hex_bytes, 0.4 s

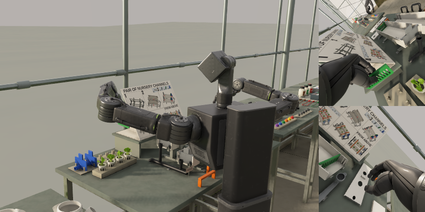R 365 491 1962, -11 99 8, -76 -14 63, 20, tips 12 23 105, 20 56 105, 5 56 105, -8 34 55, -18 33 49. L -178 507 1728, -1 100 1, -66 0 -75, 0, tips 13 -31 104, 20 -43 106, 6 -44 104, -8 -36 48, -18 -35 43. Base. Camera 1545, 0 24 97, 100 -2 0

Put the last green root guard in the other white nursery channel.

8057FF7FD800800800C26800800800800800800800800800800800800800800800CF157E7A880D7E87F7FFF800800800800800800800800800800800800800800800800800800
